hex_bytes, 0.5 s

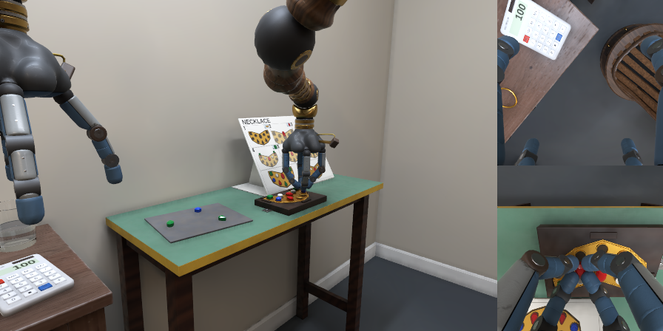R 175 260 998, 1 100 1, -100 1 2, 12, tips 0 -16 178, 16 0 178, 0 16 178, -16 0 178. L -282 100 380, 0 100 0, 78 0 63, 195, tips 0 110 179, 110 0 179, 0 -110 179, -110 0 179. Camera 323, 0 20 98, 100 0 0

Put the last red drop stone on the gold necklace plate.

82A7DF8DD800800800FFF800800800800800800800800800800800800800800800800800800000800800800800800800800800800800800800
